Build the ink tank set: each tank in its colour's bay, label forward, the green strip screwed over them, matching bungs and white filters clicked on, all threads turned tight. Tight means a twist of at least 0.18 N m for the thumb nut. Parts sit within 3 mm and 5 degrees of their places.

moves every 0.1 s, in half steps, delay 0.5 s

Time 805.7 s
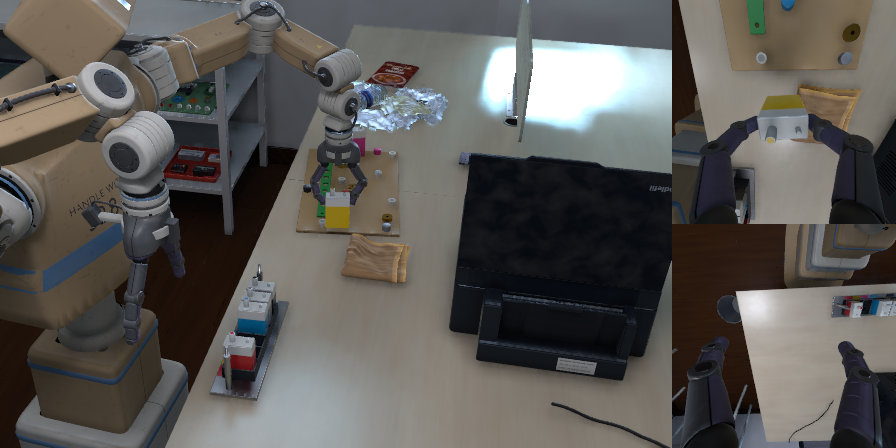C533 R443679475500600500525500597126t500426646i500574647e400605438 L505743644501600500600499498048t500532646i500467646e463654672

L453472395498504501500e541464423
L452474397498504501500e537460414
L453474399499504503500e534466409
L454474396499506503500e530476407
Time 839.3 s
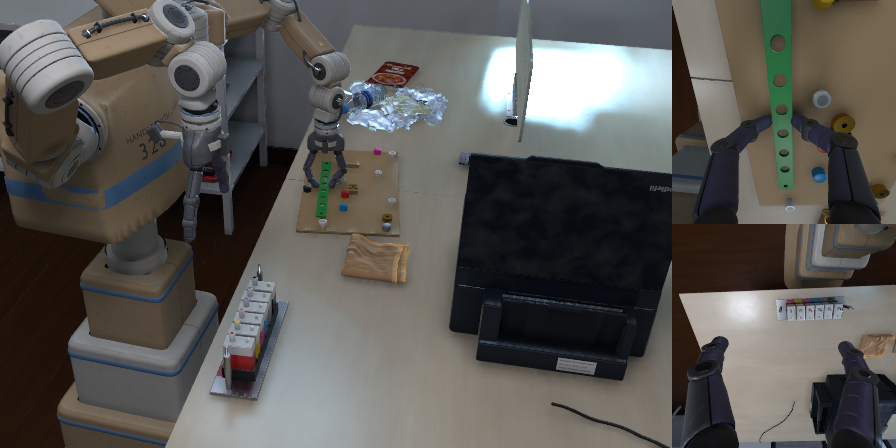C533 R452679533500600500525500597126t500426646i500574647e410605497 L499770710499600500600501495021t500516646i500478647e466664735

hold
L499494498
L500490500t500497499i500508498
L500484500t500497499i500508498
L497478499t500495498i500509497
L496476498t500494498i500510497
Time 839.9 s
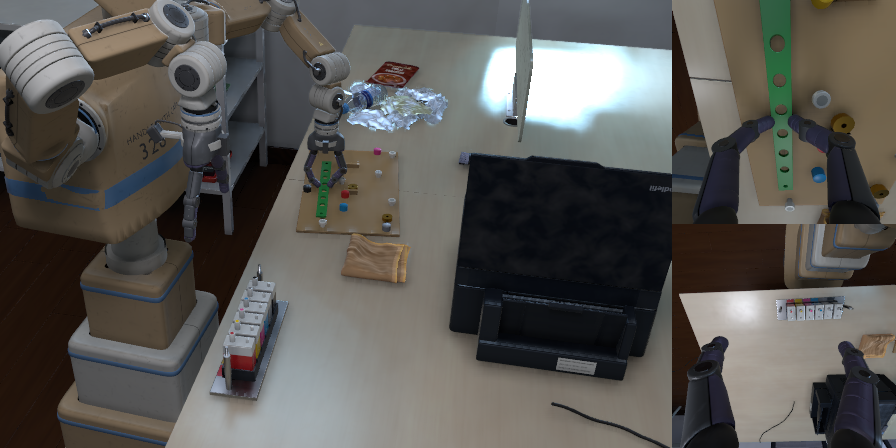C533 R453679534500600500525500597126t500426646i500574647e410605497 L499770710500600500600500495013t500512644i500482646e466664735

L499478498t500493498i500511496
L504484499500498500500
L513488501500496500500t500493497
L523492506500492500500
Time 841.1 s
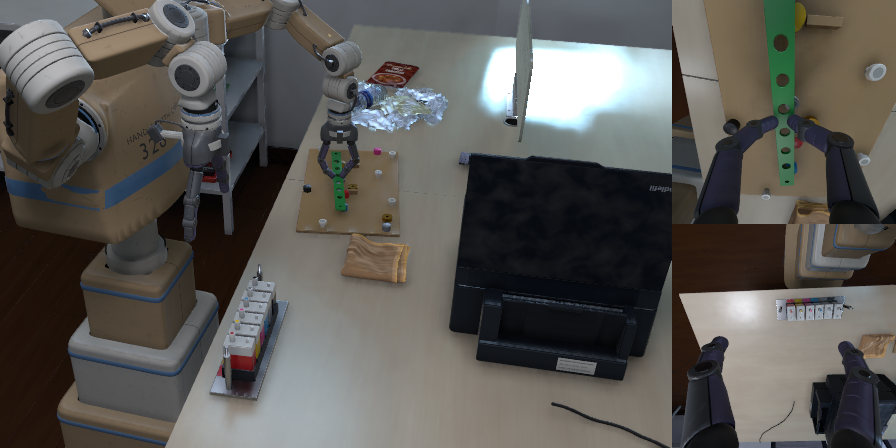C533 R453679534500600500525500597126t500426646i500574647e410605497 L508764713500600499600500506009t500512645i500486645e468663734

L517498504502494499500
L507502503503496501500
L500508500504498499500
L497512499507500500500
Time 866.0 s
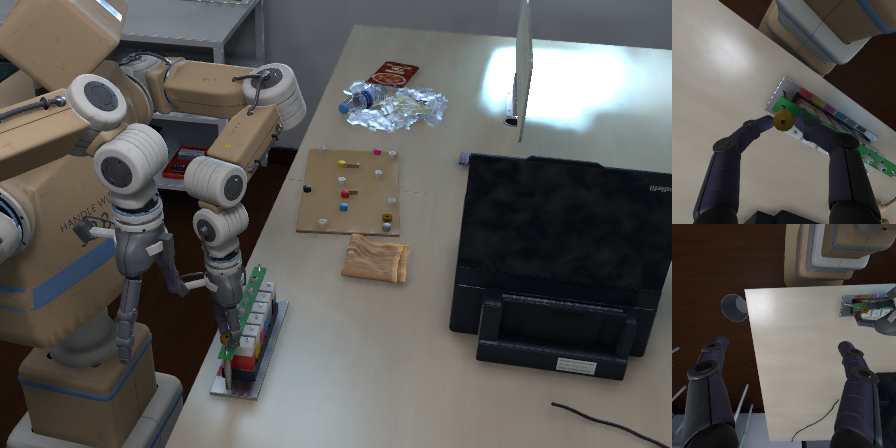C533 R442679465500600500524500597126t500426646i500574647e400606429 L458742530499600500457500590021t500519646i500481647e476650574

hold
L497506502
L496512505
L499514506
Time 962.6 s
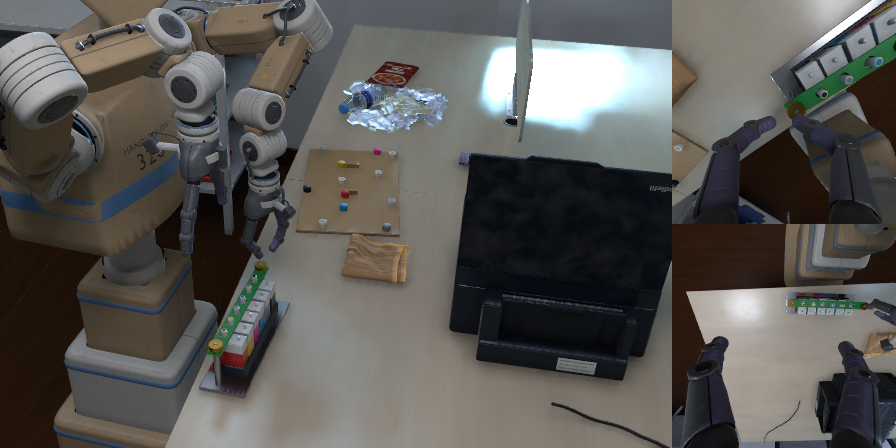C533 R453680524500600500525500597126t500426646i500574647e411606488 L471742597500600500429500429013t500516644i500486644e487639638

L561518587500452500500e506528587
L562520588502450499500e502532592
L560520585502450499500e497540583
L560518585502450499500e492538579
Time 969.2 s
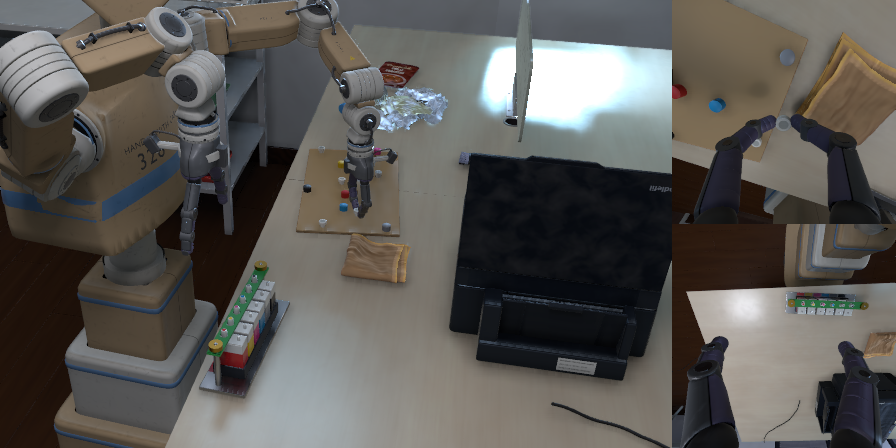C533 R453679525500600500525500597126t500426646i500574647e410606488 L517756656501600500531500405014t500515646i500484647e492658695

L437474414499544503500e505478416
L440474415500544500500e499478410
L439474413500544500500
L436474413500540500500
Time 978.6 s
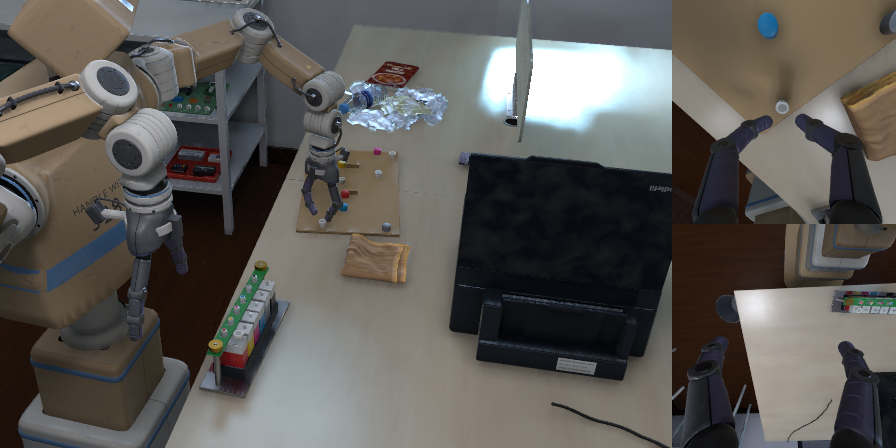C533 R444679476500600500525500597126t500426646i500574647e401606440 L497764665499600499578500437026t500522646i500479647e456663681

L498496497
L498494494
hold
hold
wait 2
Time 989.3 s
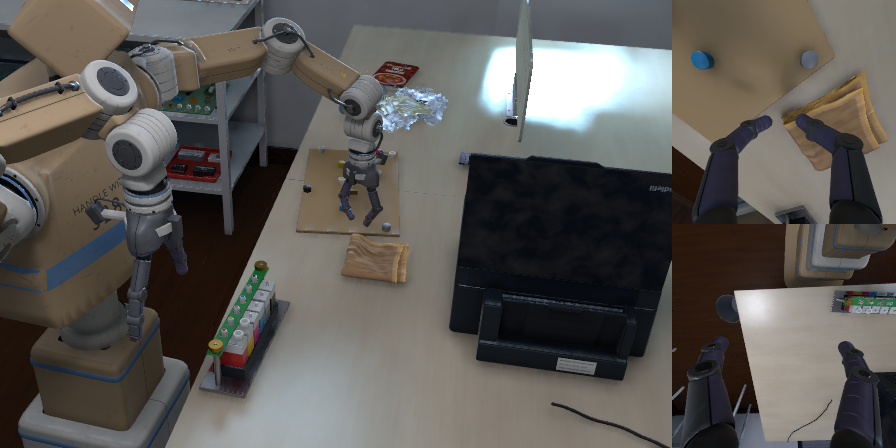C533 R444679476500600500525500597126t500426646i500574647e401606440 L520761658500600499580500440027t500522646i500478647e473662664

hold
hold
hold
L497496495
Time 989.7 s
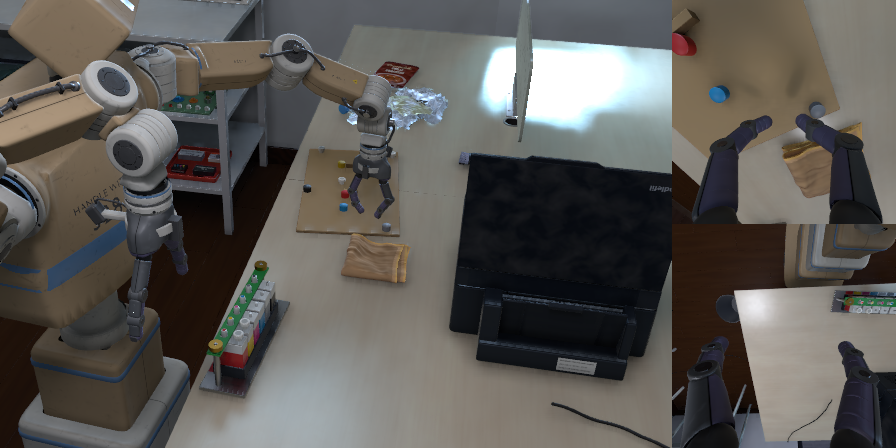C533 R444680476500600500525500597126t500426646i500574647e401606440 L525764668499600499588500453027t500522646i500478647e477667657

L496494493
hold
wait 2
B500502500
B499510500
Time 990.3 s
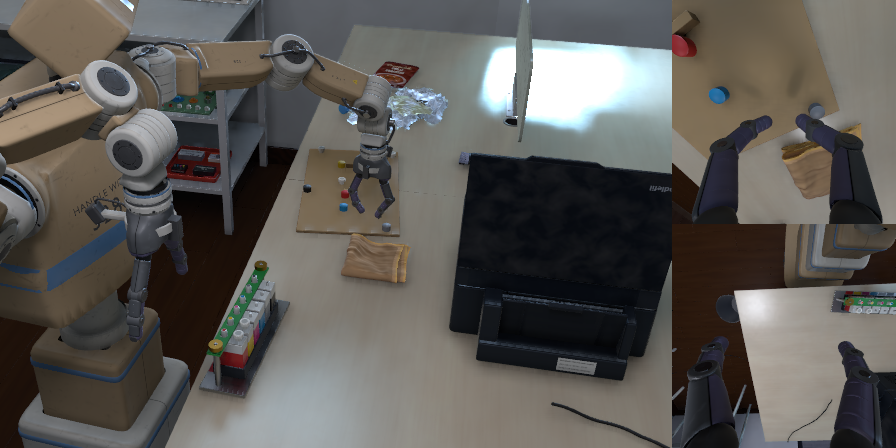C533 R444679476500600500525500597126t500426646i500574647e401606440 L526764668500600500588500453027t500522646i500478647e477668657

B497522500
B496533500
B495543500
B494552500
B494557501
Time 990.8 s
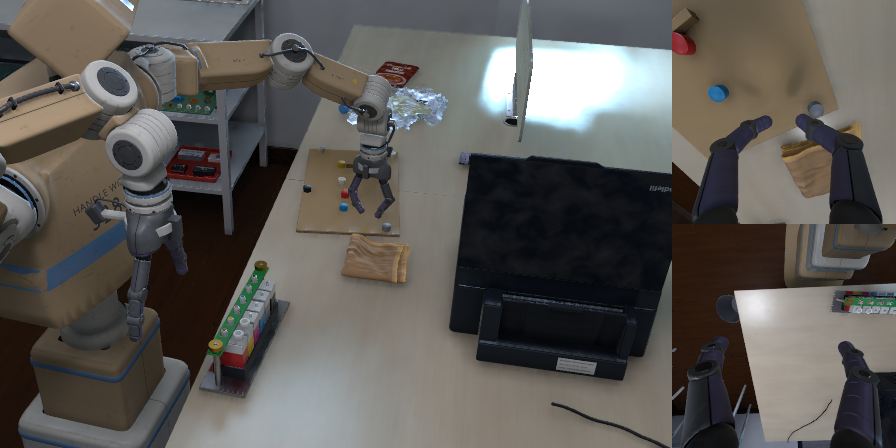C533 R444680476500600500525500597126t500426646i500574647e401606440 L526763668500600500588500453027t500522646i500478647e477667658

B493559501
B493560500
B494555500
B494551501
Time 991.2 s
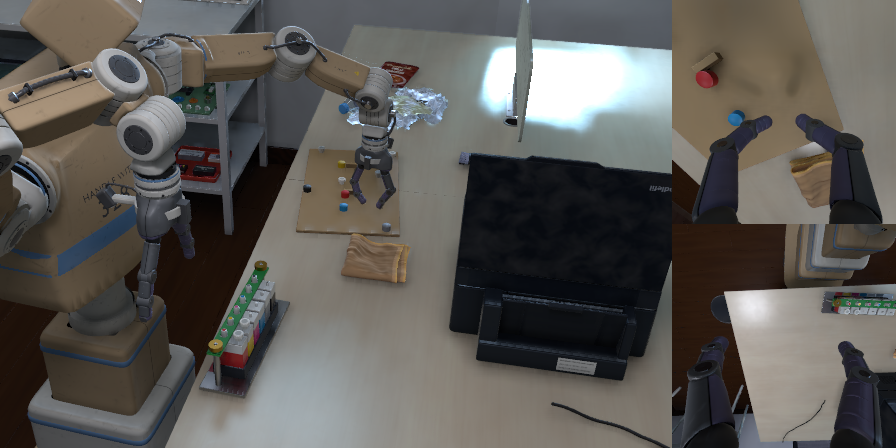C533 R445680489500600500525500597126t500426646i500574647e403606453 L527763681500600500588500453027t500522646i500478647e479667671

B495541501
B496532500
B498520500
hold
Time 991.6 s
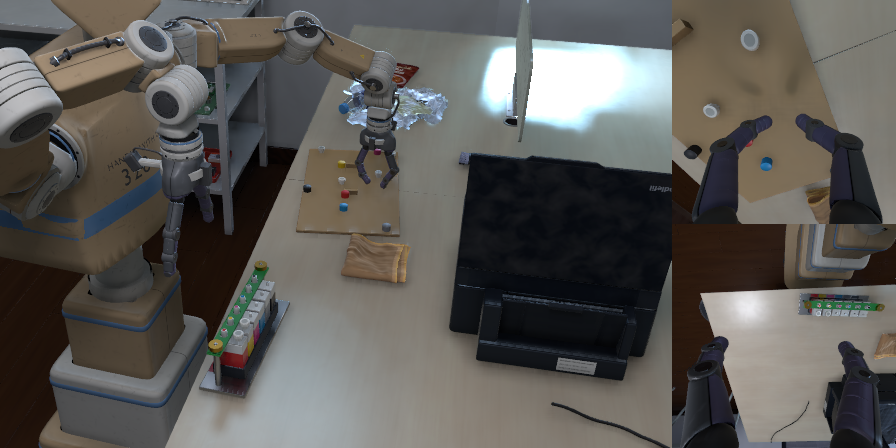C533 R449679514500600500525500597126t500426646i500574647e406606478 L531764706500600500588500453027t500522646i500478647e482667695

hold
hold
hold
hold
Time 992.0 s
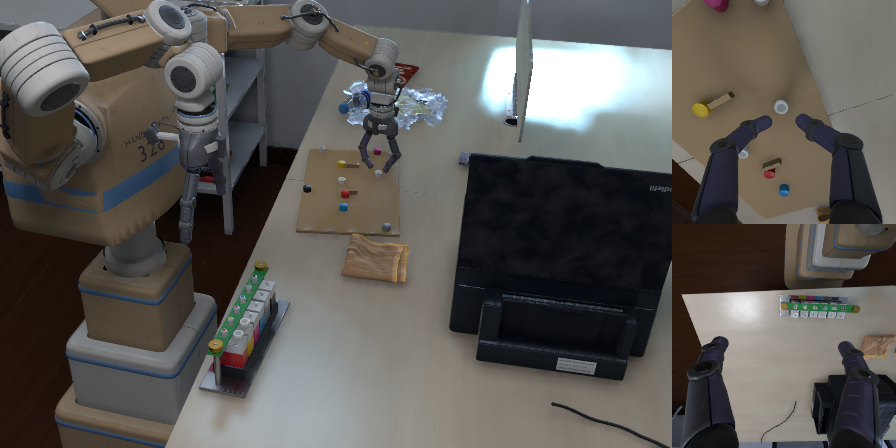C533 R452679533500600500525500597126t500426646i500574647e409606495 L533764724500600499588500453027t500522646i500478647e485667714

hold
hold
hold
hold
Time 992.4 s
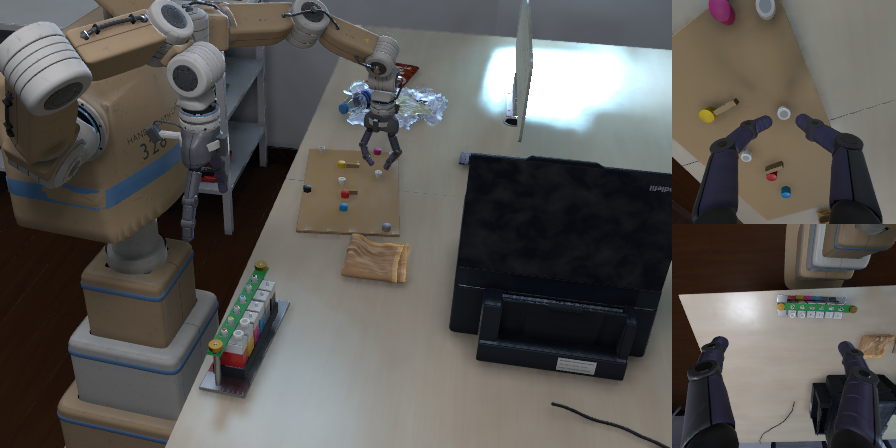C533 R452680534500600500525500597126t500426646i500574647e409606498 L533763726500600500588500453027t500522646i500478647e485667716

hold
hold
hold
L496512498
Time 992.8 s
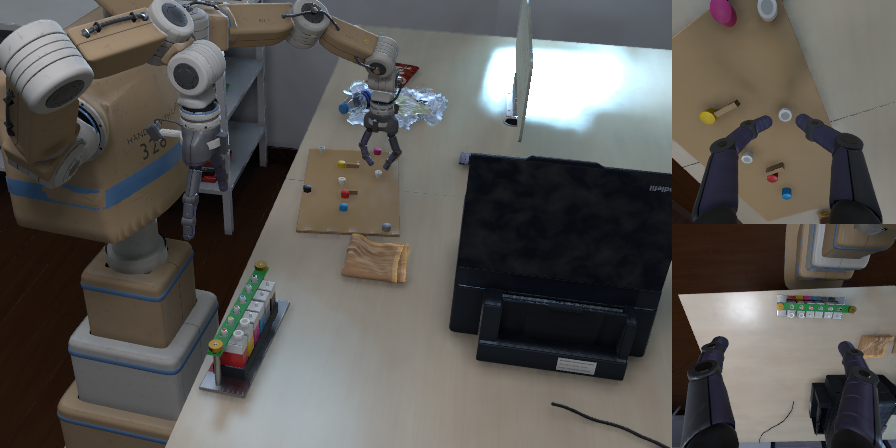C533 R452679535500600500525500597126t500426646i500574647e409606498 L533764726500600500588500453027t500522646i500478647e485667716

L498526497
L498526497
R497498499 L498516497
L497506499
L497500499
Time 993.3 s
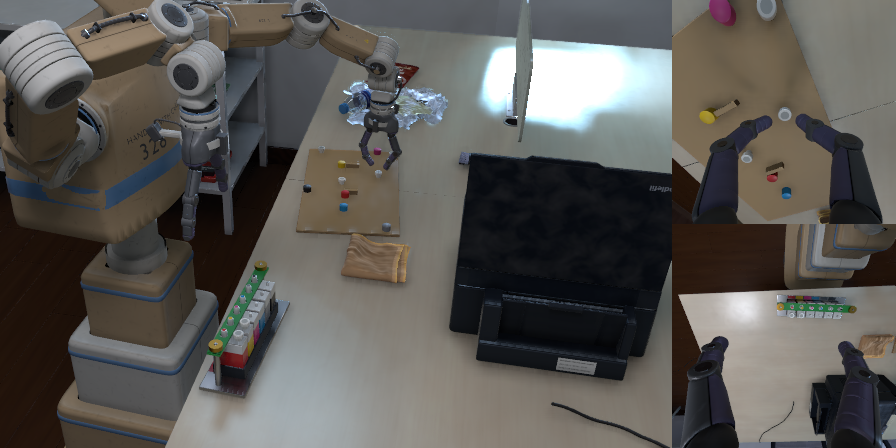C533 R452679534500600500525500597126t500426646i500574647e409606498 L533764726500600500588500453027t500522646i500478647e485667716

hold
hold
Lt500495500i500505500
L496496498502502499500
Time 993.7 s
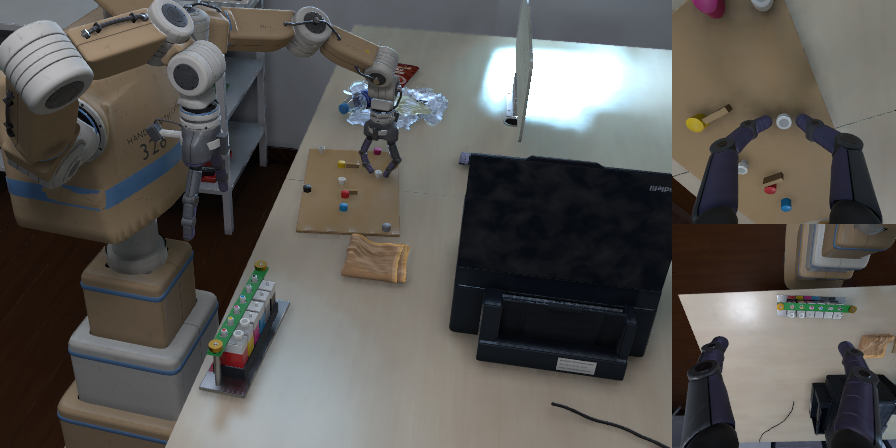C533 R452679534500600500525500597126t500426646i500574647e409606498 L534769726500600500588500453027t500522646i500478647e486672713

Lt500495500i500505500
L497494499500502500500t500495500i500505500
L497494499500504500500t500495500i500505500
Lt500499500i500501500
L496496498500504500500t500497498i500506497
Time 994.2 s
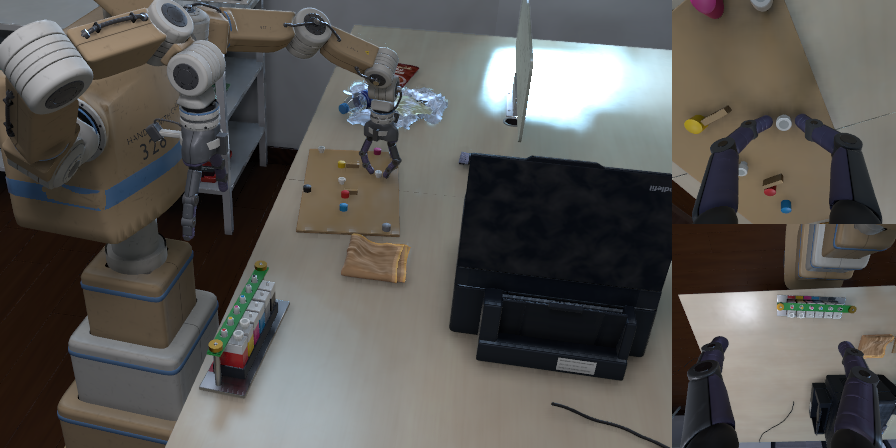C533 R452679535500600500525500597126t500426646i500574647e409606498 L534770726500600500588500453023t500520646i500480647e486672713

L494492494500504500500i500506497
L486480478500512500500t500495498i500507497
L477466458500520500500i500506499e483470533
L465466432500526500500
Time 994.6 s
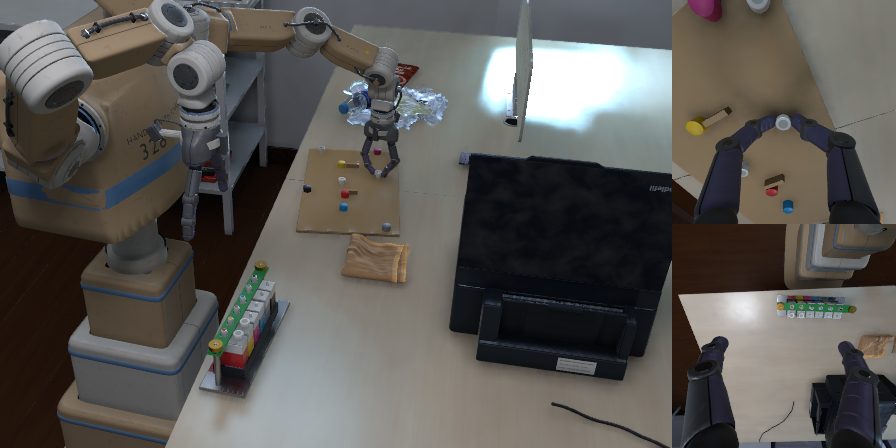C533 R452679535500600500525500597126t500426646i500574647e409606498 L534769726500600500587500450015t500515647i500483647e486672713

L455472412500530500500
L449476400500534500500
L448478398498536501500
L448480398498538501500
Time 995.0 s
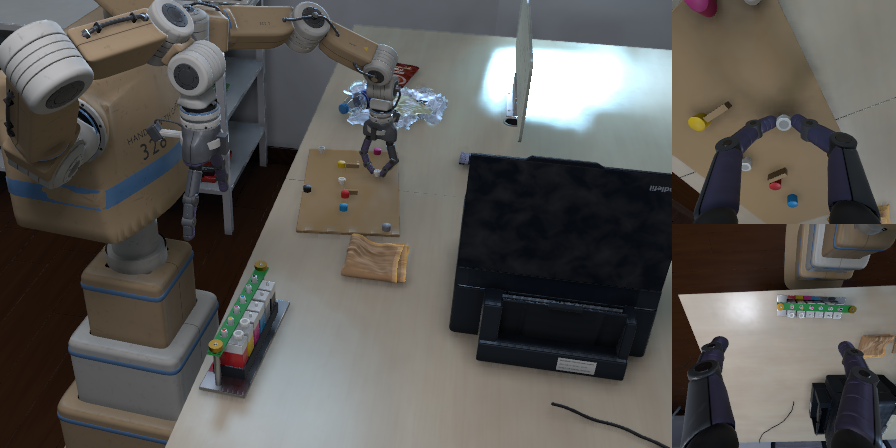C533 R452679535500600500525500597126t500426646i500574647e409606498 L532767723500600500583500445014t500515646i500485646e485670715

L449480400498540501500
L449478400498544501500
L449478400499546503500e525488462
L450480401499546503500e532488450
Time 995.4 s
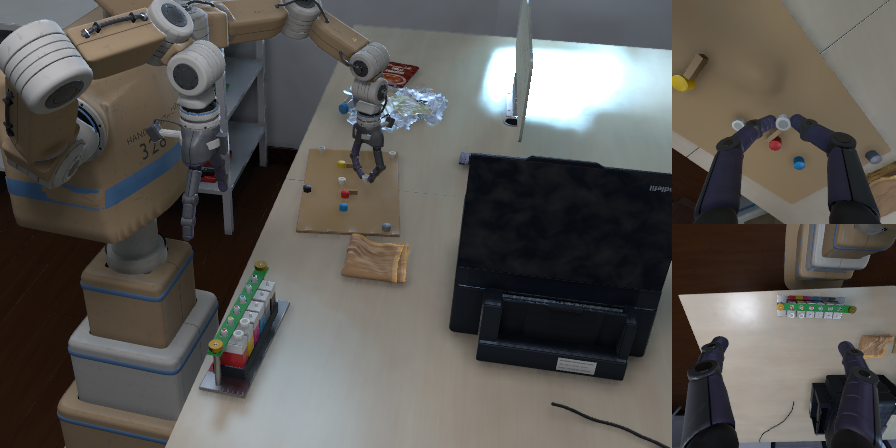C533 R452679534500600500525500597126t500426646i500574647e409606498 L523762705501600501569500427014t500515646i500484647e481664722

L448478398500548500500e534484442
L449480400500548500500e535484432
L449478400498548501500e533482426
L451478403499546503500
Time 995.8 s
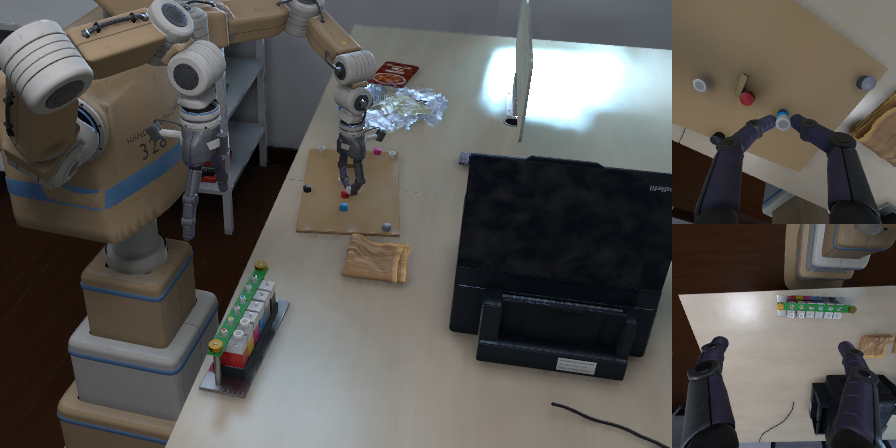C533 R452679534500600500525500597126t500426646i500574647e409606498 L513758684501600500543500410014t500515646i500484647e483662720

L449478400499548503500
L450480401500546500500
L451480403500544500500
L450480401498544501500t500496499i500507497
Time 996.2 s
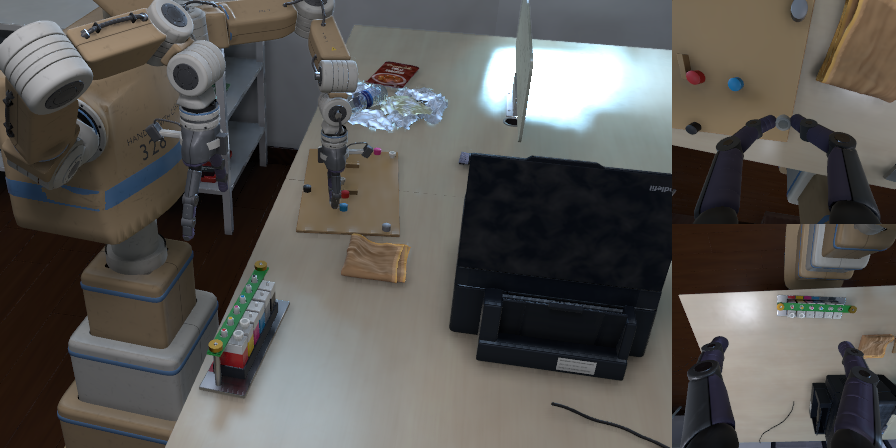C533 R452679534500600500525500597126t500426646i500574647e409606498 L503754662501600501509501400014t500515646i500484647e489658708

L450478401498542501500
L450478401500540500500e490480392
L451480403500538500500e481474393
L452480405498534501500e475478402
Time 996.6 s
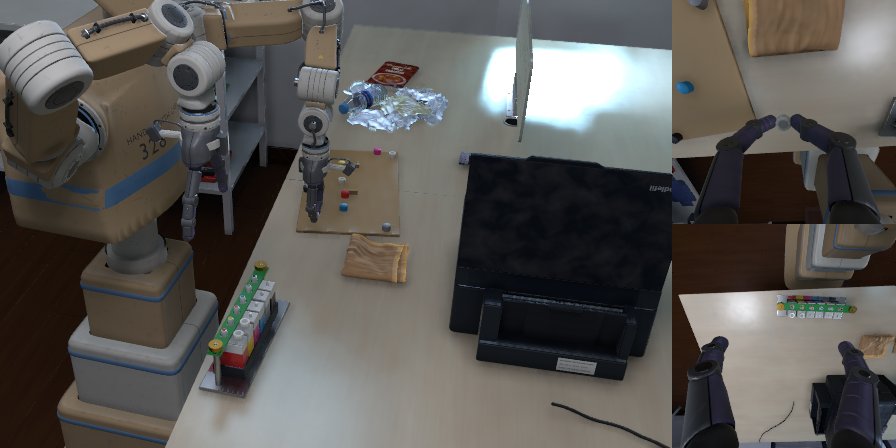C533 R452680534500600500525500597126t500426646i500574647e409606498 L493750641501600501475501403014t500515646i500484647e495656690

L452480407498532501500e471490411
L459482422498528501500e468490425
L469486441500524500500e472492442
L482490469499514498500
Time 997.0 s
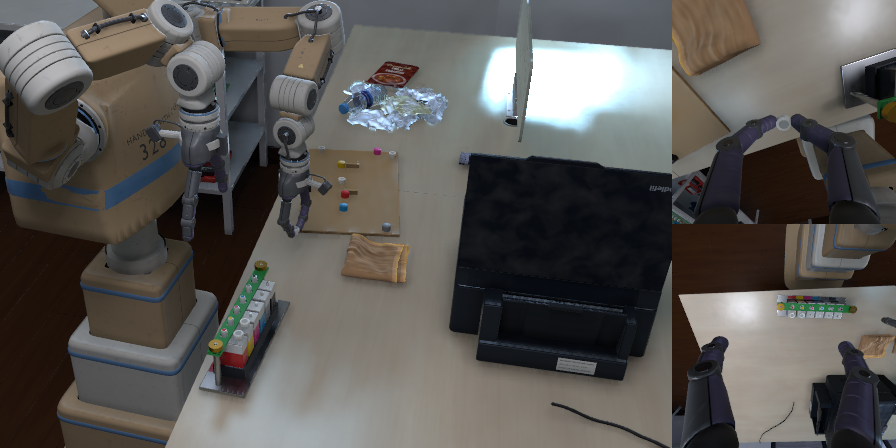C533 R452680534500600500525500597126t500426646i500574647e409606498 L482746619501600501447501415014t500515646i500485647e495653667

L495496492497504499500
hold
hold
hold
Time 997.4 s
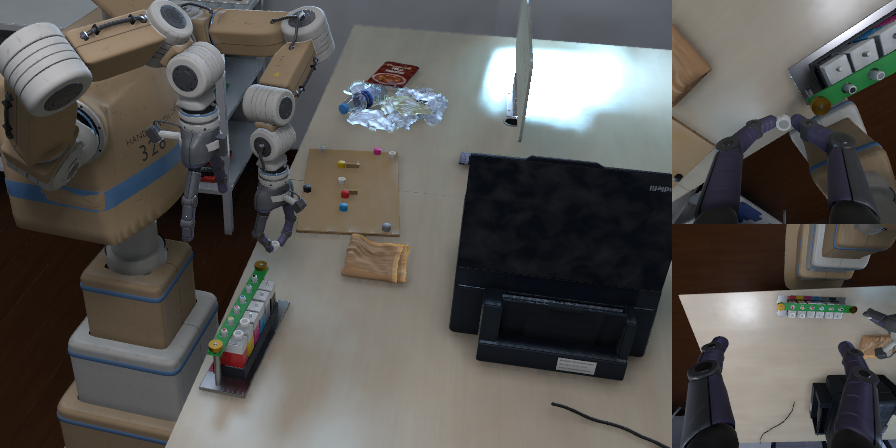C533 R452680534500600500525500597126t500426646i500574647e409606498 L473743601500600501429500430014t500515646i500485647e488649648

hold
L499498506
L500498507
hold
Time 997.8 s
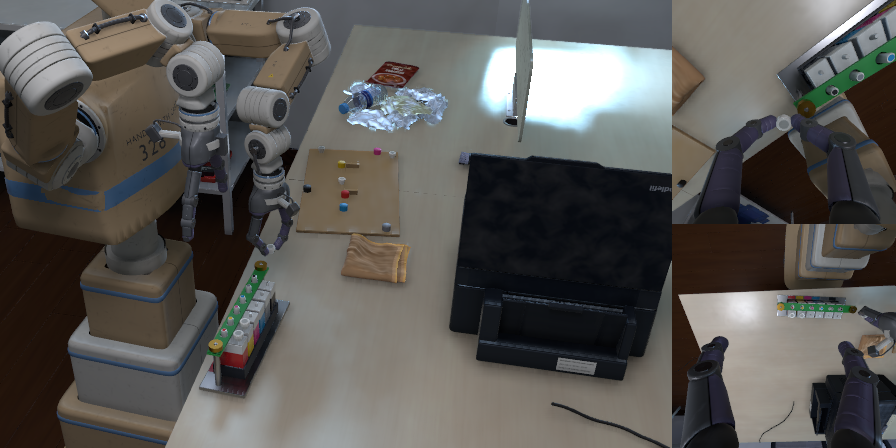C533 R452680534500600500525500597126t500426646i500574647e409606498 L472742598500600500426500432014t500515646i500485647e486649644

hold
hold
B500498500
B501490500
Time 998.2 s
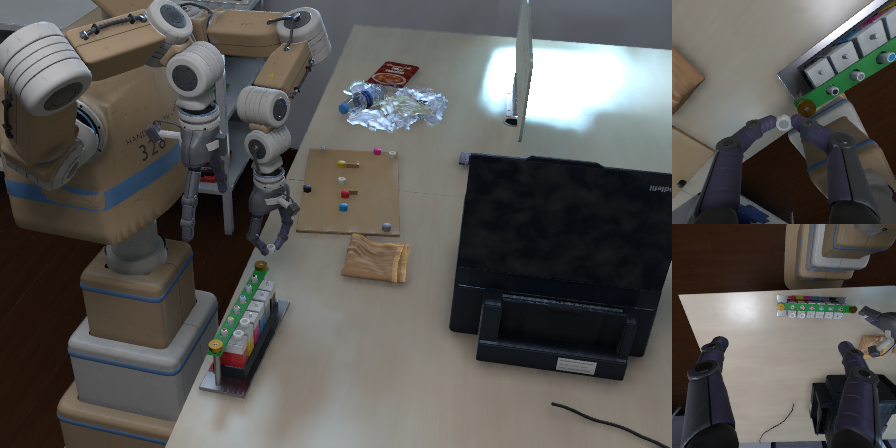C533 R452680534500600500525500597126t500426646i500574647e409606498 L472742598500600500426500432014t500515646i500485647e487649644

B503476501
B504462501
B505451502
B506444502
B507442502
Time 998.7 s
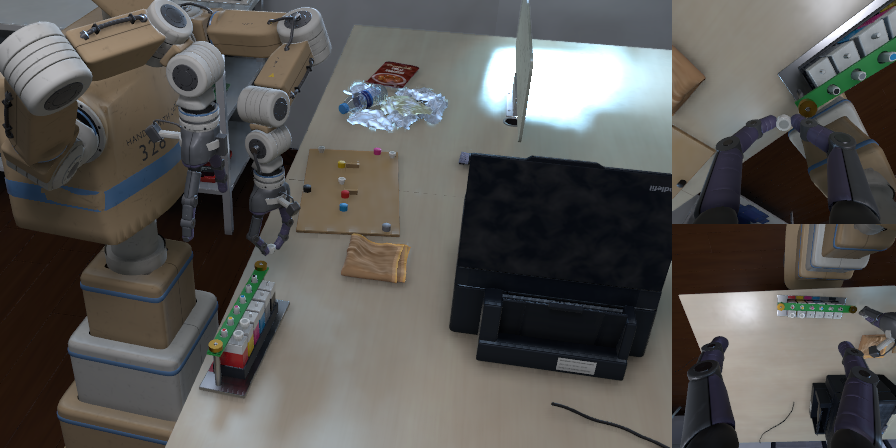C533 R452680534500600500525500597126t500426646i500574647e409606498 L472742599500600500426500432014t500515646i500485647e487649644

B507444501
B506451501
L499498506 B504464501
L498498508500500500500 B502479501
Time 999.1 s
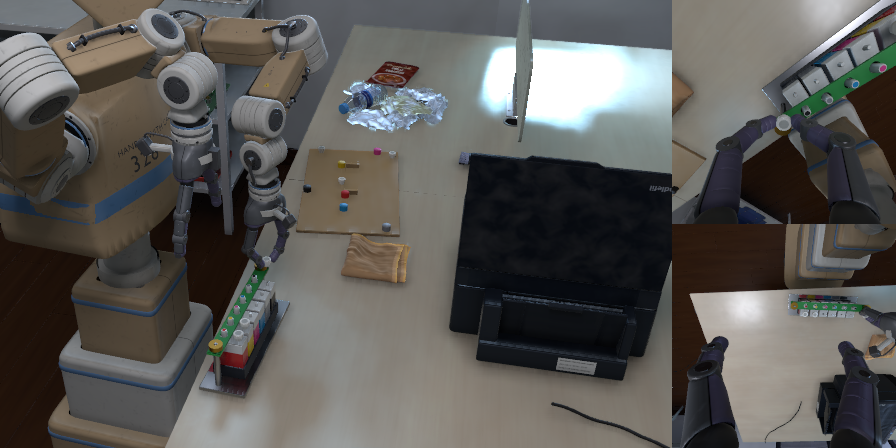C533 R450680520500600500525500597126t500426646i500574647e407606483 L470742584500600500427500432014t500515646i500485647e484649629

hold
hold
hold
hold
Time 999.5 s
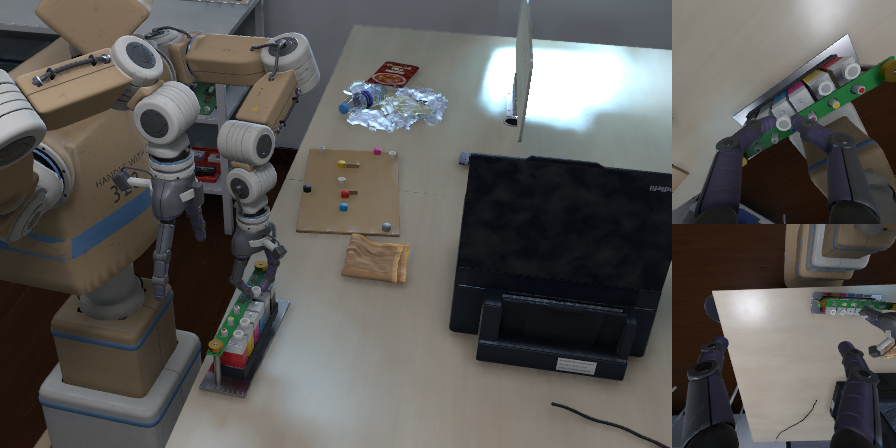C533 R447680495500600501524499597126t500426646i500574647e405606460 L467742561500600500427500432014t500515646i500485647e481649607

hold
hold
hold
hold
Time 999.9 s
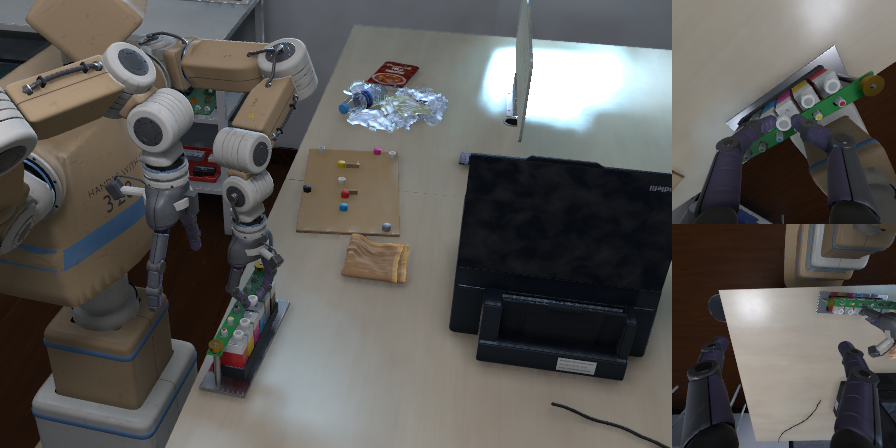C533 R447679492500600500524500597126t500426646i500574647e405606456 L467742557500600500427500432014t500515646i500485647e481649603

hold
hold
hold
hold
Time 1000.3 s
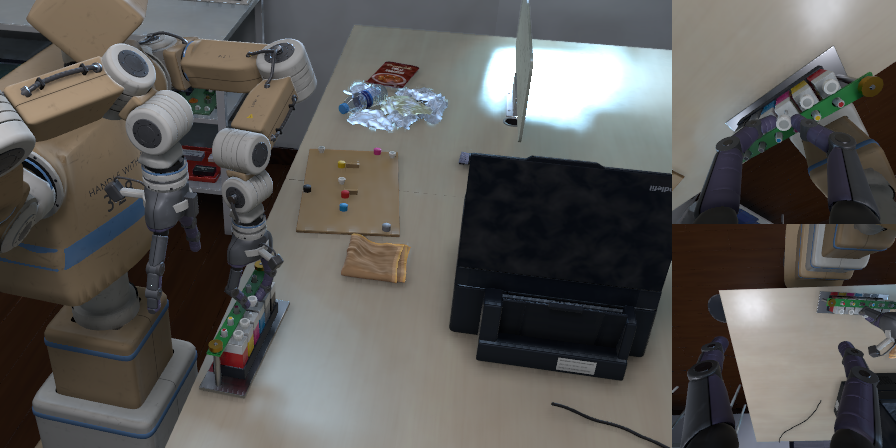C533 R447680491500600500524500597126t500426646i500574647e404606455 L466742556500600501427501432014t500515646i500485647e480649602

hold
L494500502
L490502499
L491508501
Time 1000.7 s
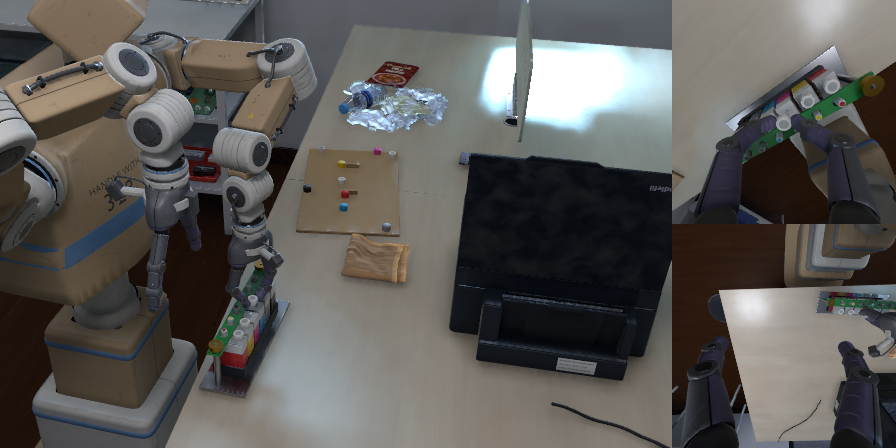C533 R447680491500600500524500597126t500426646i500574647e405606455 L466742556500600500427500432014t500515646i500485647e480649602

L497512502
L498514501
L498514501
L497514502
L498512504
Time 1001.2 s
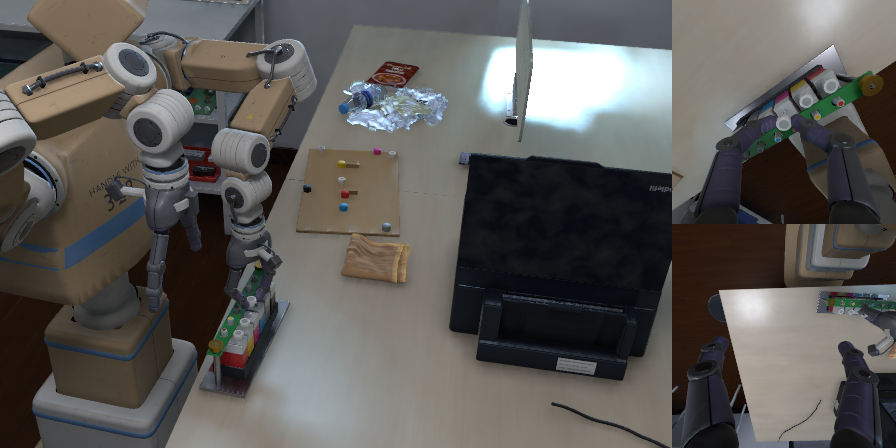C533 R447680491500600500524500597126t500426646i500574647e405606455 L466743556500600500427500432014t500515646i500485647e480649601

L499510503
L499506503
L498502501
hold
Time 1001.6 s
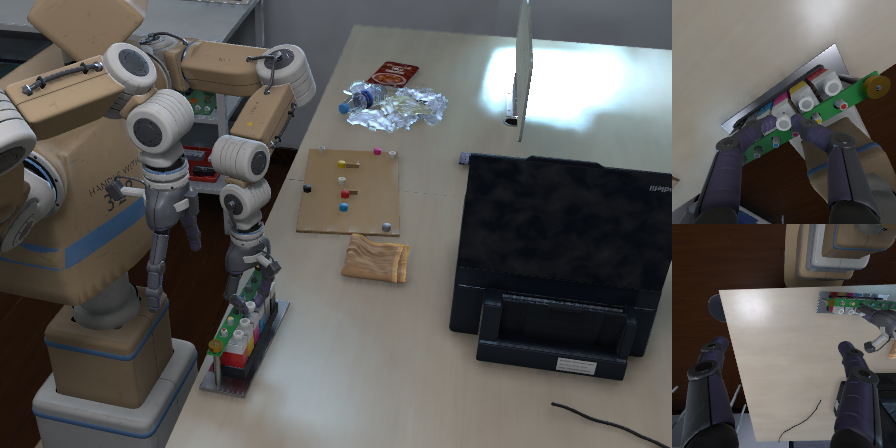C533 R447680491500600500524500597126t500426646i500574647e405606455 L465746556500600501427500432014t500515646i500485647e480652600

hold
hold
Lt500498499i500503499
L498498504498498501500t500501500i500501500
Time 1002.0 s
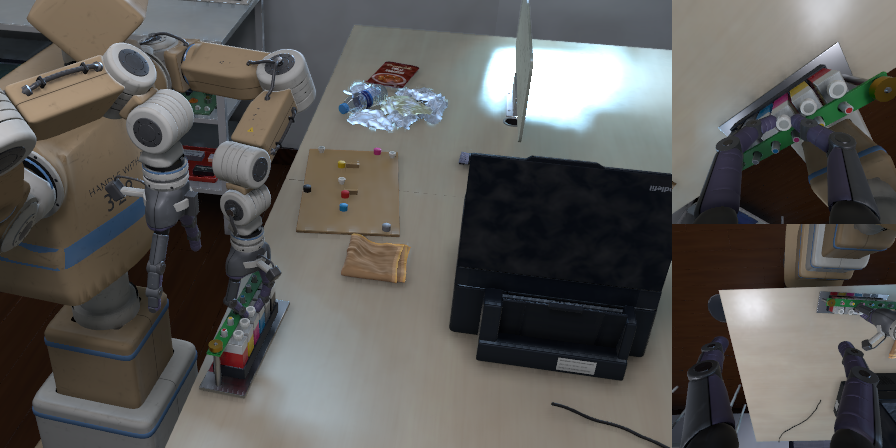C533 R447680491500600500524500597126t500426646i500574647e405606455 L465749556500600500427500432014t500515646i500485647e480654600

L498498504498496501500t500502500i500498500
L499494506500496500500t500504500i500496500
L502472513500494500500t500506500i500494500
L502454529500492500500
L510462563500484500500t500503500i500497500
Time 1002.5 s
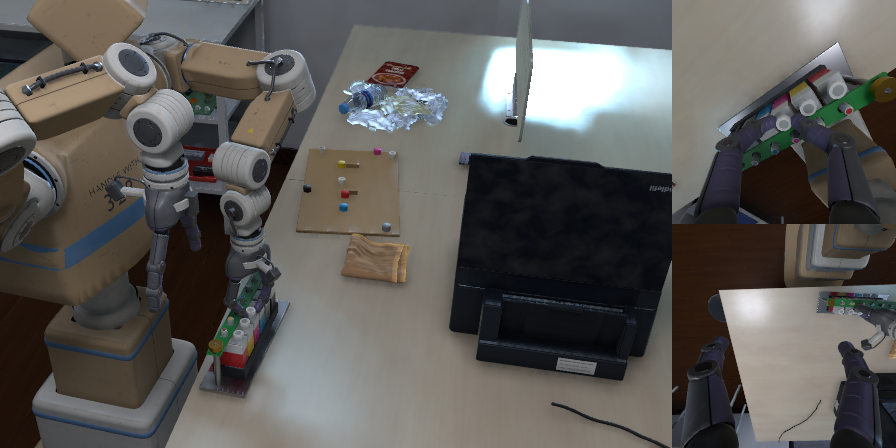C533 R447680491500600500524500597126t500426646i500574647e405606455 L465749556500600500427500431015t500516646i500484647e480654600

L518478593500476500500i500499500
L520490608500472500500t500499500
L521494613500468500500
L520498611502464499500e511478598
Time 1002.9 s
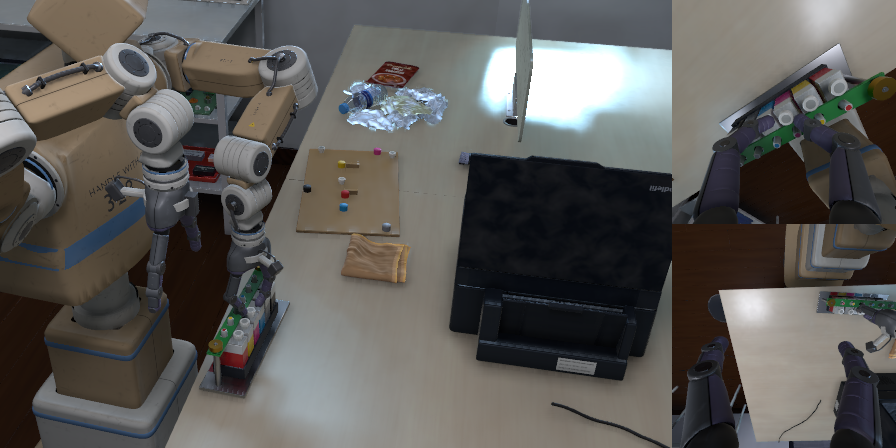C533 R447680491500600500524500597126t500426646i500574647e405606455 L466746557500600500430500429024t500521646i500480647e481652602

L518500608503462501500e502474599
L519504610501460502500e496492608
L519512610501458502500
L520520608500456500500
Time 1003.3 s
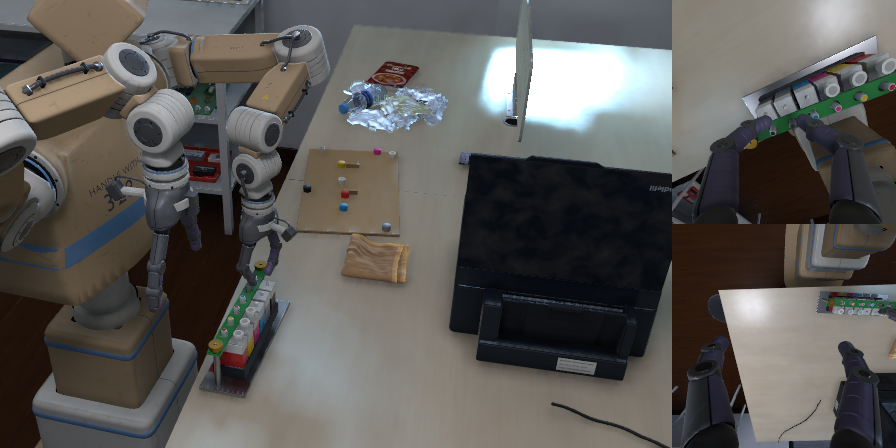C533 R447680491500600500524500597126t500426646i500574647e405606455 L469741577500600499444499417027t500522646i500478647e487649618

L518530605502456499500
L517532603503458501500
L518534605503456501500
L520532604502458499500
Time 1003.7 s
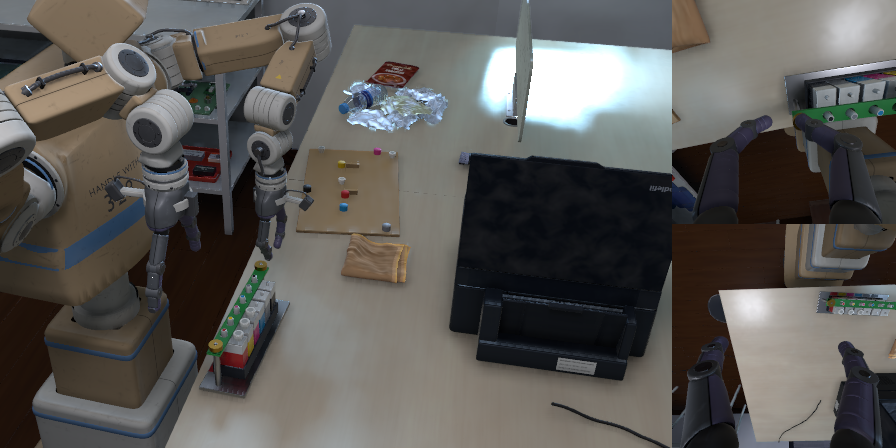C533 R447679491500600500524500597126t500426646i500574647e404606455 L474742600500600499469499405026t500521646i500478647e488646641

L519532602502460499500
L519532602500460500500
L518532601499462498500
L518530601502466499500
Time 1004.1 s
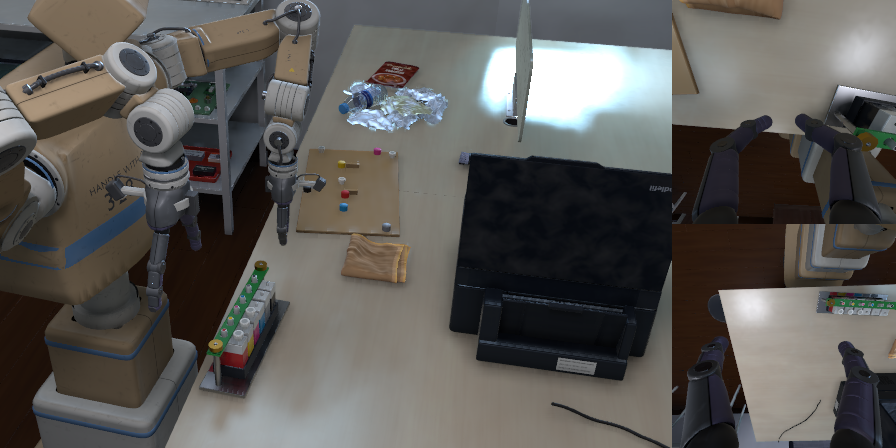C533 R447680492500600500524500597126t500426646i500574647e404606455 L478749622500600500501500400026t500521646i500478647e482651665

L518530598502468499500e441528545
L513524579502474499500
L509518561502478499500
L506508532
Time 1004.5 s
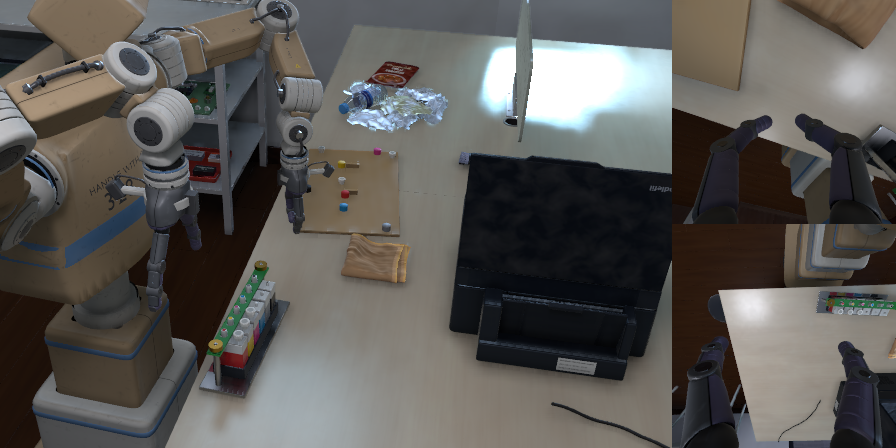C533 R447679492500600500524500597126t500426646i500574647e404606455 L482757644499600499531499405026t500521646i500478647e469658685

L501500509501496497500
hold
hold
hold
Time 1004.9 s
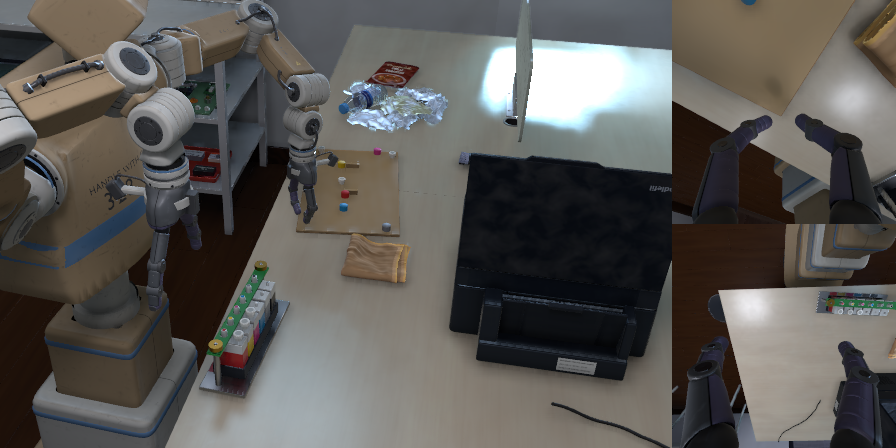C533 R447679492500600500524500597126t500426646i500574647e405606455 L486763663499600499551500414026t500521646i500478647e457663696

hold
L498496497
L498496494
hold
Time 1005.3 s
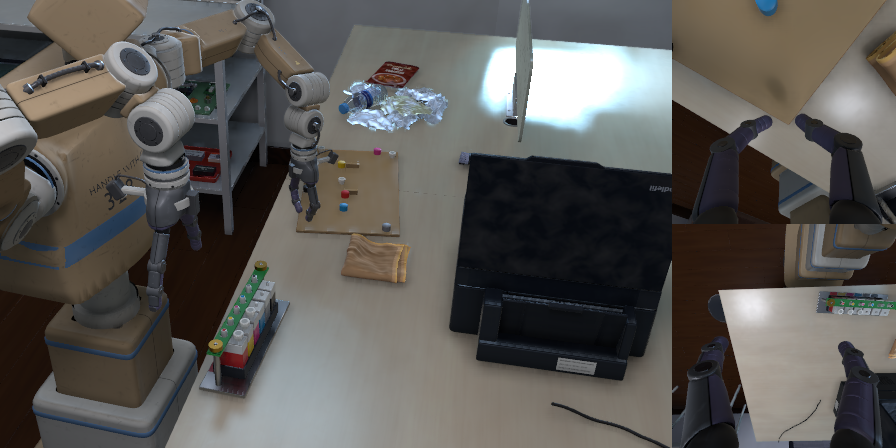C533 R447679492500600500524500597126t500426646i500574647e405606455 L487764666500600500554499416026t500521646i500478647e455663697

hold
hold
B500502500
B499507500
B497515500
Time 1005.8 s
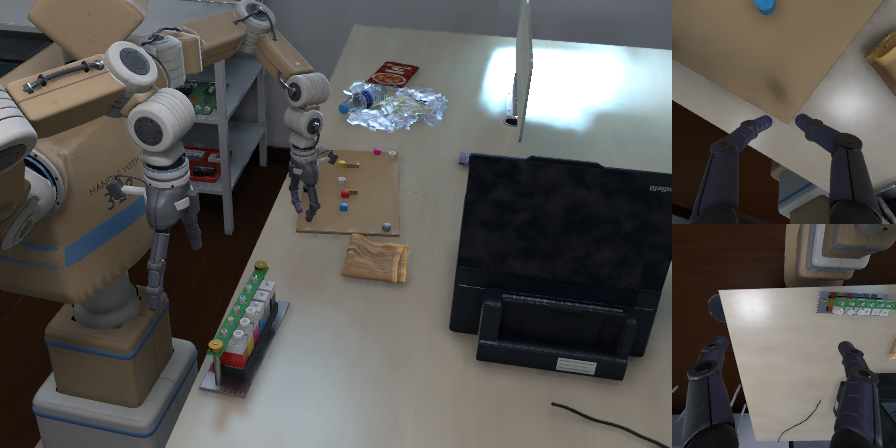C533 R447679492500600500524500597126t500426646i500574647e405606455 L487764665500600500554499416026t500521646i500478647e455663697

B496524500
B495532499
B493540499
B492546500
B491552500
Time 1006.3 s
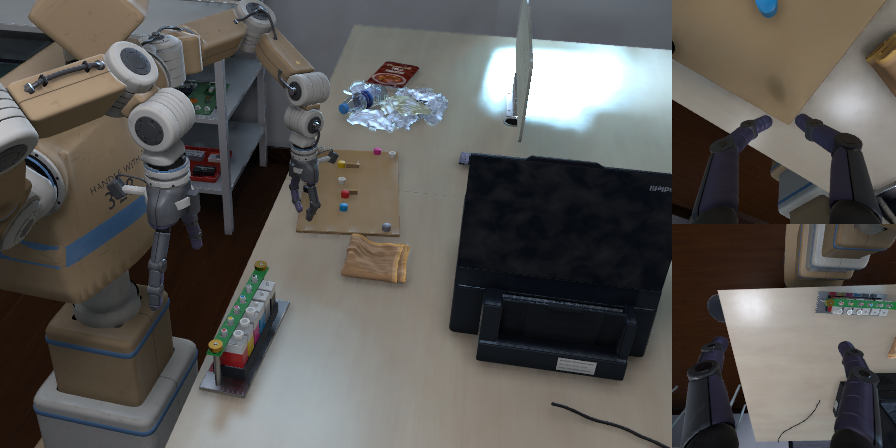C533 R447680493500600500524500597126t500426646i500574647e405606456 L487764667500600500554500416026t500521646i500478647e455663698

B490557499
B490560499
B490561500
B489563500
